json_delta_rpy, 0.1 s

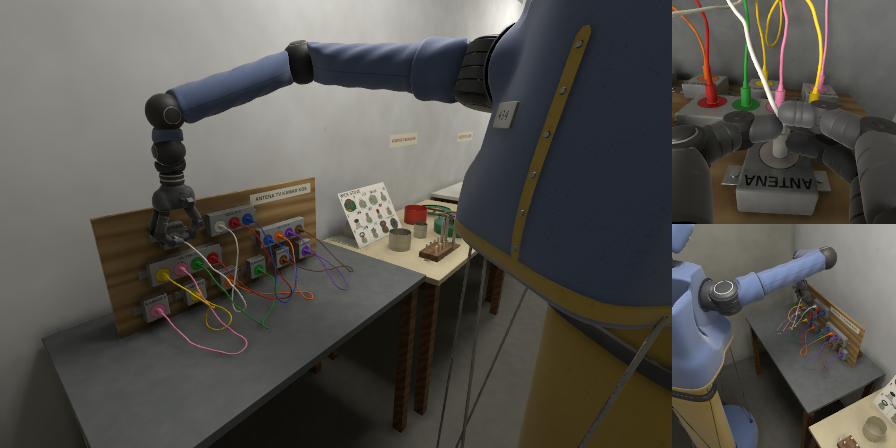R 832 -478 262, 7 -8 -99, 74 67 0, 0, tips 0 -13 159, 15 4 158, -15 13 160. Base. Camera 501 461 610, -13 -94 -31, -99 13 0

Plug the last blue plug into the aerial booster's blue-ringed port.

{"arm": {"position": {"x": 1.3, "y": -2.0, "z": -0.2}, "index": {"index_x": 0.0, "index_y": -1.0, "index_z": -0.5}, "middle": {"middle_x": 0.0, "middle_y": -0.1, "middle_z": 0.9}}}
